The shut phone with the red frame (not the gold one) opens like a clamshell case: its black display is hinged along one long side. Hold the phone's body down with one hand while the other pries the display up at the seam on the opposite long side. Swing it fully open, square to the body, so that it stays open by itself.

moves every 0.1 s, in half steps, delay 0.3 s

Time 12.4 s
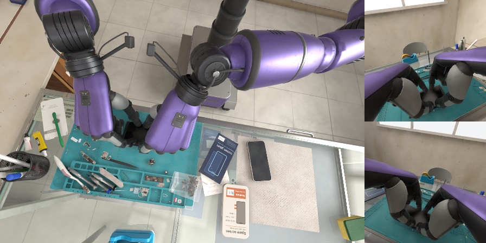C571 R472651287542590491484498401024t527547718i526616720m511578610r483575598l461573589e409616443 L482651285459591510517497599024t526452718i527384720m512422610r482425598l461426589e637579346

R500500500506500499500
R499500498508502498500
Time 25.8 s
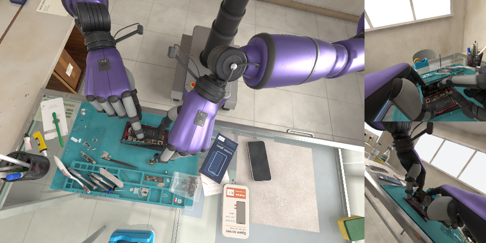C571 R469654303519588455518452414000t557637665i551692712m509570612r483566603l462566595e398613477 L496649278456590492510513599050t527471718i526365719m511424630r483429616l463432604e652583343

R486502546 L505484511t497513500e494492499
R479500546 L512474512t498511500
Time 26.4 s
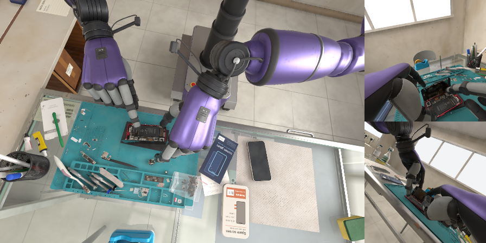C571 R464654313519587454518451415000t557637665i551692712m509570612r483566603l462566595e395608487 L498645280456590491509514599068t523484718i526357719m511424630r483429616l463432604e654581342

R462498533 L538480505e528490492
R468500529 L537480503
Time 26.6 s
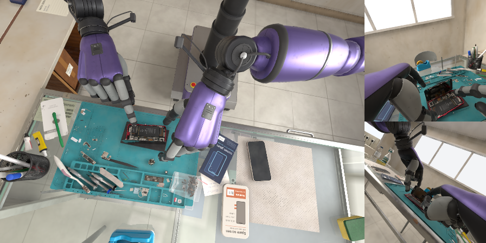C571 R461654317520586454519450415000t557637665i551692712m509570612r483566603l462566595e392602491 L501642280456589491509515599067t525483718i526357719m511424630r483429616l463432604e657580341

R476500522504500502500 L538480500503500498500
R487500513 L532482502
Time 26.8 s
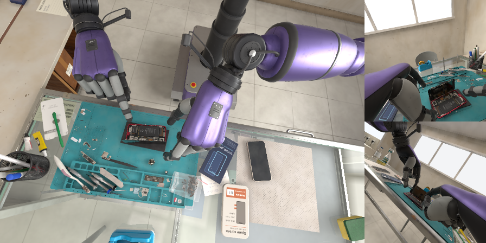C571 R457654320520586454519450415000t557637665i551692712m509570612r483566603l462566595e389596495 L505640281456589491509515599063t526480718i526357719m511424630r483429616l463432604e661580340

R495500508 L523486503
R499500506 L511494503
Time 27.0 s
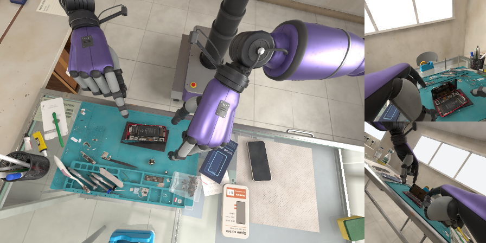C571 R454654322520586454519450415000t557637665i551692712m509570612r483566603l462566595e387591497 L509638281456589491509515599063t526480718i526357719m511424630r483429616l463432604e666578339

hold
hold
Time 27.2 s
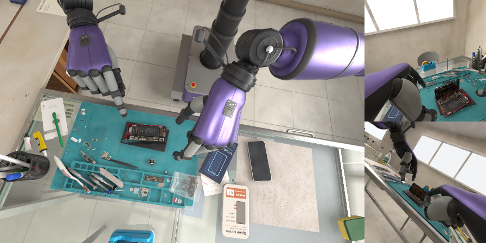C571 R453654323520587455519451415000t557637665i551692712m509570612r483566603l462566595e386588498 L512636281456589491509514599063t526480718i526357719m511424630r483429616l463432604e669577339

hold
hold
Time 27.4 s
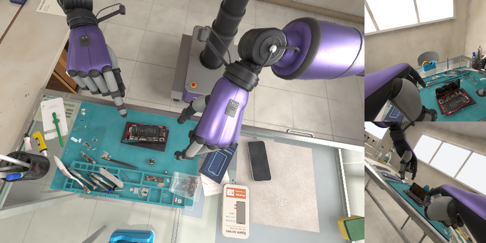C571 R452654323520587455519452415000t557637665i551692712m509570612r483566603l462566595e386588498 L513636281456590492509514599063t526480718i526357719m511424630r483429616l463432604e670577339

hold
hold
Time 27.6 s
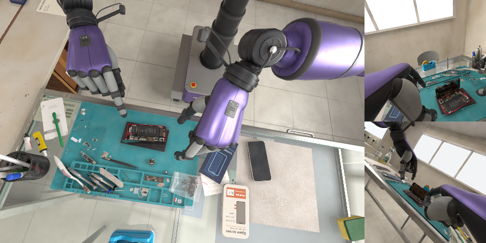C571 R452654323520587455519452414000t557637665i551692712m509570612r483566603l462566595e386587498 L513636281457590492509513599063t526480718i526357719m511424630r483429616l463432604e670577339

hold
hold
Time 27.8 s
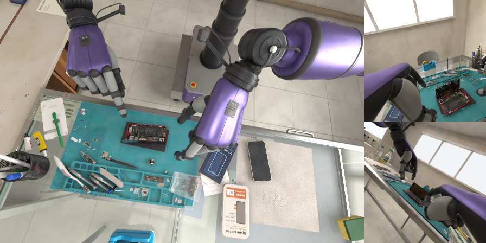C571 R452654323519587455519452414000t557637665i551692712m509570612r483566603l462566595e386587498 L513636281457590492509513599063t526480718i526357719m511424630r483429616l463432604e670577339

hold
hold
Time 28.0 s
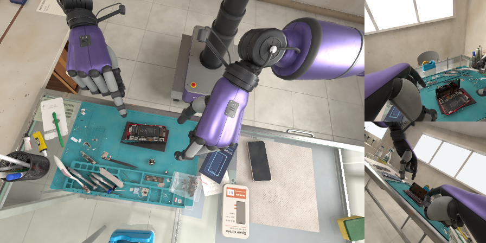C571 R452654323520587455519452414000t557637665i551692712m509570612r483566603l462566595e386587498 L513636281457590492509513599063t526480718i526357719m511424630r483429616l463432604e670577339

hold
hold
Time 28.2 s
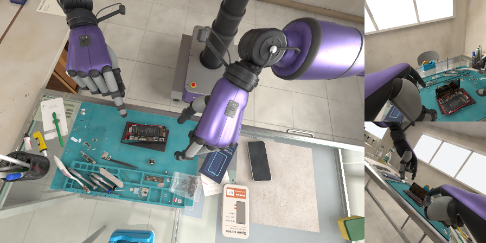C571 R452654323520587455519452414000t557637665i551692712m509570612r483566603l462566595e386587498 L513636281457590492509513599063t526480718i526357719m511424630r483429616l463432604e670577339

hold
hold
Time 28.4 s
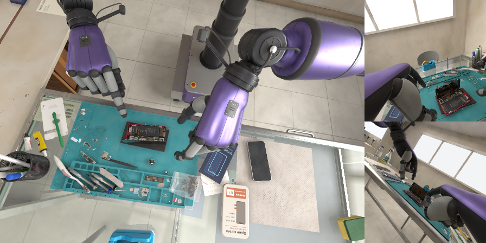C571 R452654323520587455519452414000t557637665i551692712m509570612r483566603l462566595e386587498 L513636281457590492509513599063t526480718i526357719m511424630r483429616l463432604e670577339

done
